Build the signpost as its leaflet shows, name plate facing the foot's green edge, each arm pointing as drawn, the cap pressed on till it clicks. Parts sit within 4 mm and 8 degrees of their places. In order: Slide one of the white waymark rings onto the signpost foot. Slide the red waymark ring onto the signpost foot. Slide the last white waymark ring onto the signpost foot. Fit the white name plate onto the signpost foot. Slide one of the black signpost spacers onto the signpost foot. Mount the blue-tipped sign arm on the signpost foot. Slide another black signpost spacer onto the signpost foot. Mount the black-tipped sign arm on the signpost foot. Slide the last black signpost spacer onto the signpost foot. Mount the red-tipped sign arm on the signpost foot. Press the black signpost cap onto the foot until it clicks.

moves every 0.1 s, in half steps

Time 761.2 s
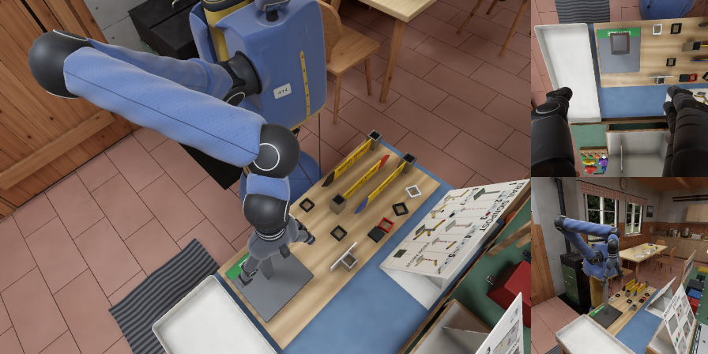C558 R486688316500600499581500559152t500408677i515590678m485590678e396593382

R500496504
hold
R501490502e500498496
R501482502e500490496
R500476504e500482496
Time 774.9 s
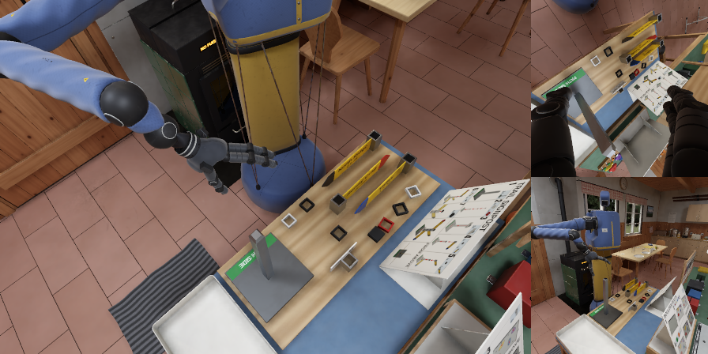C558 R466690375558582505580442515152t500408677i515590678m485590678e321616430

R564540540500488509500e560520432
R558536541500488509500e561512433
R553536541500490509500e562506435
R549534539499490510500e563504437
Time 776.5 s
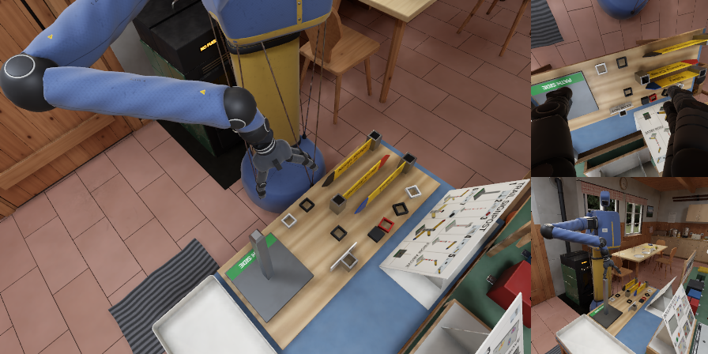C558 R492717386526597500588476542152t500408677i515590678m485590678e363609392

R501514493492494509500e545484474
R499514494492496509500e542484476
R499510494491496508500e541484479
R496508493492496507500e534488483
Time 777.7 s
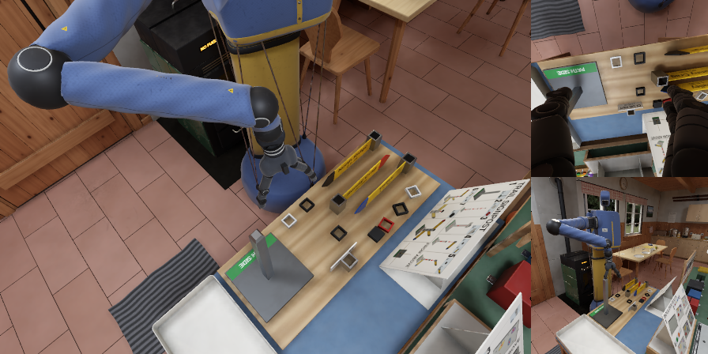C558 R492722381514598489586494550152t500408677i515590678m485590678e378599384

R497500499498500501500
hold
hold
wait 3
R495500503
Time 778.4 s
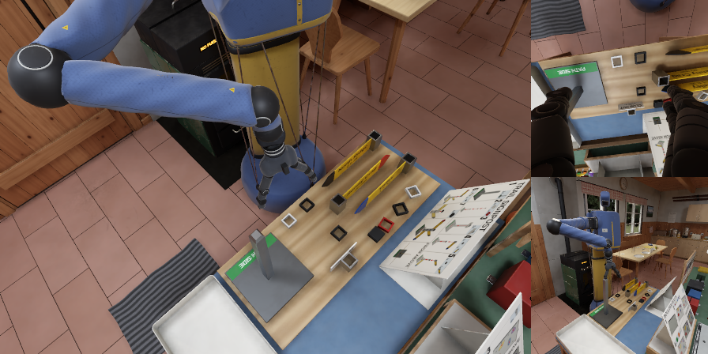C558 R492722381513598488586495550152t500408677i515590678m485590678e379598384

hold
hold
R497498504
hold
hold
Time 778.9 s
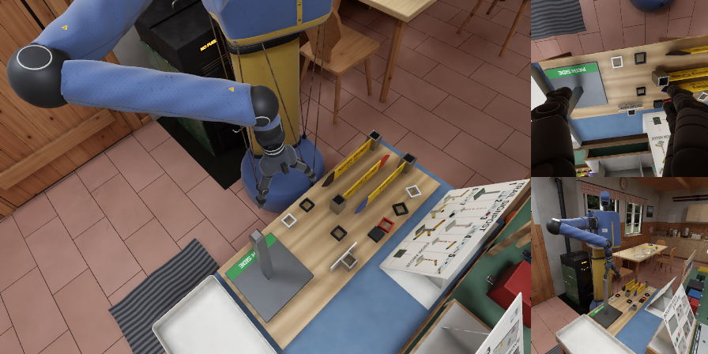C558 R491722381513598488586495550152t500408677i515590678m485590678e378598384

R497512502497500499500t500502501i500498501m500498501
R497522502495500496500t500510504i500493503m500493503
R497526502495500496500t500505500i500495500m500495500
R498524501495500496500i500497499m500497499
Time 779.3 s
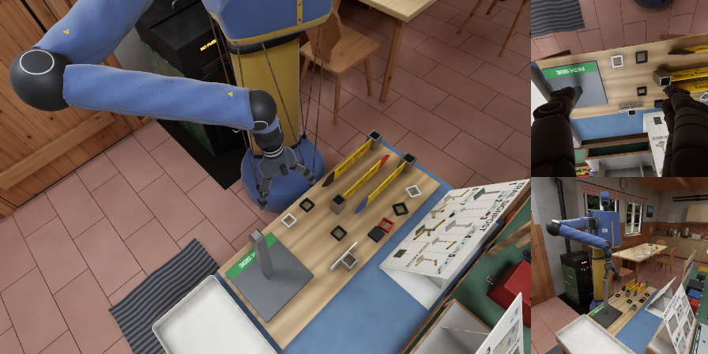C558 R491726381515598485586494550148t500415679i515585680m485585680e377602385

R498526501495500496500
R497526502494500494500t500501499i500498499m500498499
R497524502494500494500t500503499i500496499m500496499
R497524502495500496500t500504500i500496500m500496500
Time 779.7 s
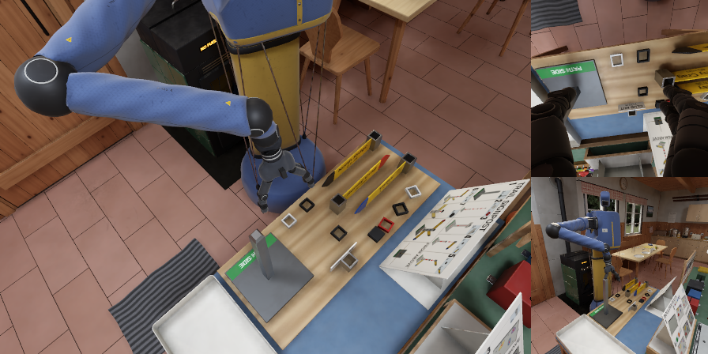C558 R491732381518597482586494551144t500416677i515582678m485582678e375607386

R498524501495502496500t500504500i500496500m500496500e498520501
R499526503494500494500t500503500i500495500m500495500e502518503
R499526503493500495500t500503500e497526504
R497526502494500494500t500506500i500495500m500495500e495530507
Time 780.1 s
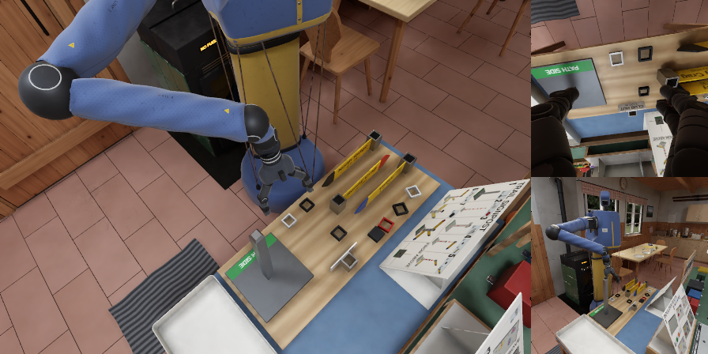C558 R492738381520595478586493550134t500420677i515576678m485576678e374611387

R497526502495500496500t500506500i500496500m500496500
R498524501495500496500t500506500i500495500m500495500
R501524502494500494500t500506500i500495500m500495500
R499526503494500494500i500495500m500495500
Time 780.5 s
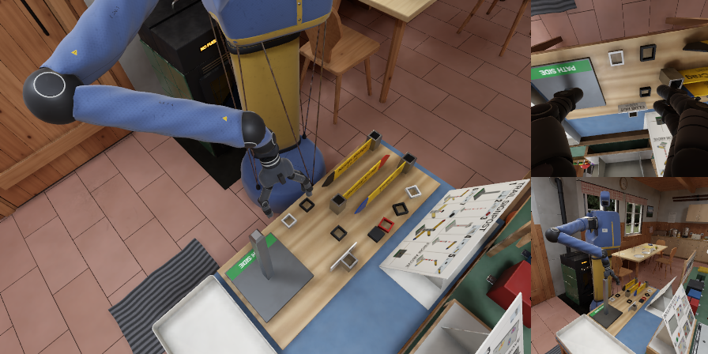C558 R492743381523594475586492551121t500428677i515571678m485571678e372616388

R497526502494500494500t500506500i500495500m500495500
R497524502495500496500i500495500m500495500
R499526503495502496500t500506500i500495500m500495500
R499526503494500494500i500495500m500495500
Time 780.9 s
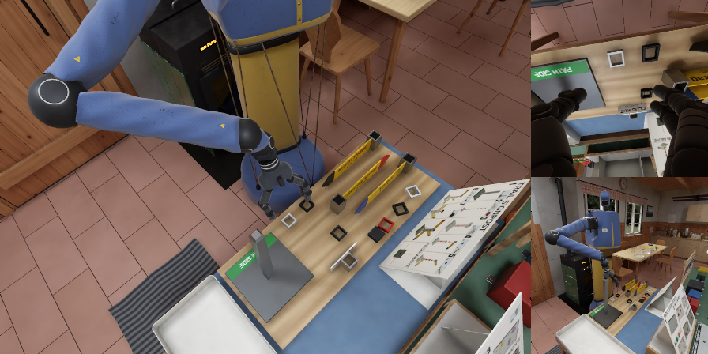C558 R492749381526592471586492550110t500433677i515565678m485565678e370621390

R498526501494500494500t500501500i500495500m500495500e495522507
R498524501494500494500t500504500i500495500m500495500e498518505
R498526501495500496500t500502500i500495500m500495500
R497526504495500496500t500506500i500495500m500495500
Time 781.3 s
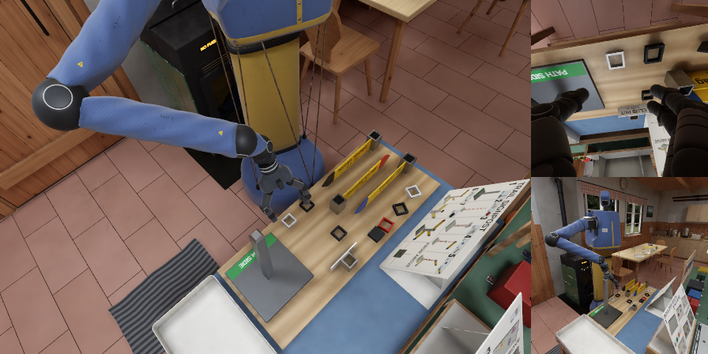C558 R492755381528590468586491551100t500437677i515560678m485560678e368625392

R499524503494500494500t500507500i500495500m500495500
R497526502494502494500i500495500m500495500
R497524502494502494500t500507500i500495500m500495500
R498526501494500494500t500504500i500495500m500495500
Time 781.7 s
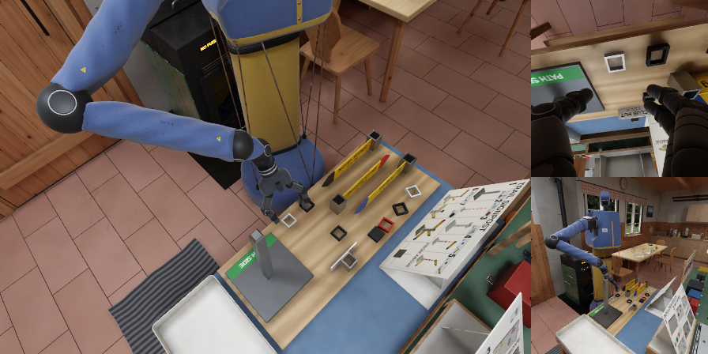C558 R492760381531588465586490550089t500444677i515555678m485555678e366631395

R498526501494500494500t500506500i500495500m500495500
R498526501495500496500i500495500m500495500
R499524503495500496500t500504500i500495500m500495500e508520502
R499524503494500494500t500505500i500495500m500495500e506518503
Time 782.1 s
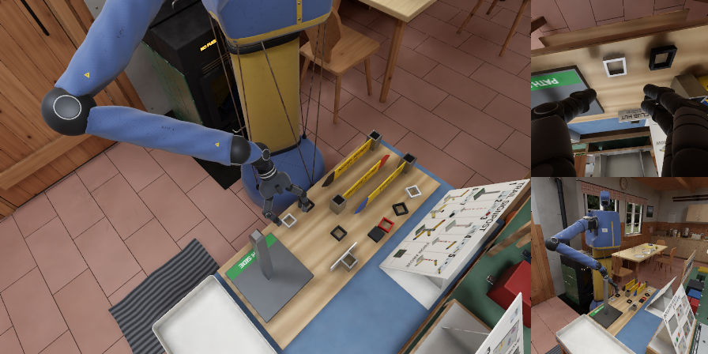C558 R492766380533586461586489550076t500450677i515549678m485549678e365635396

R497526502494500494500i500495500m500495500
R497526502494500494500t500505500i500495500m500495500
R498526501494500494500t500505500i500495500m500495500
R498524501495500496500t500505500i500495500m500495500
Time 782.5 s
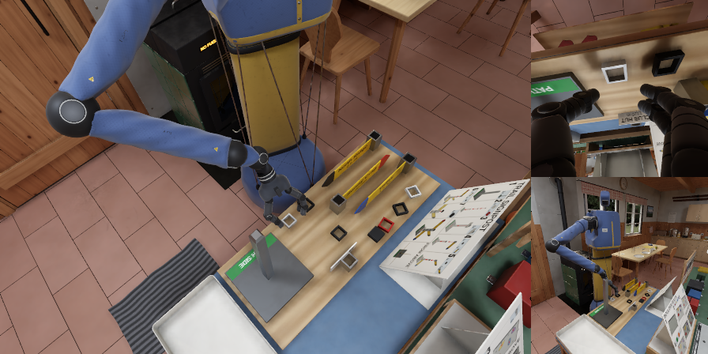C558 R492772380536584458585488551067t500455677i515544678m485544678e364640399

R498514501t500508498i500494499m500494499
Rt500502500i500498500m500498500
hold
hold
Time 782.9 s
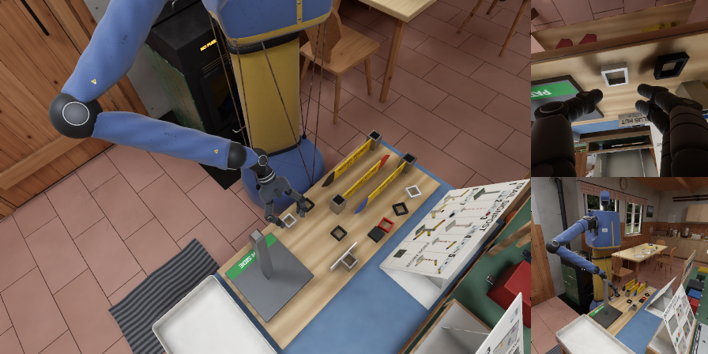C558 R492774380537582457585488551057t500460677i515539678m485539678e364641399

R493516504499502498500t500501500i500499500m500499500
R490530503t500503500i500497500m500497500
R492532502t500503499i500498500m500498500e519518496
R496526500t500502500i500497500m500497500
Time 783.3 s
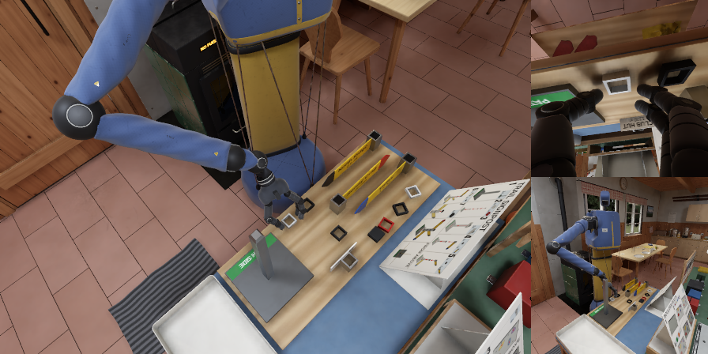C558 R491778380537582457586488550055t500461677i515538678m485538678e365644400

R498514501t500504500
Rt500500501i500499500m500499500
Rt500504500i500498500m500498500
Rt500507498i500495499m500495499
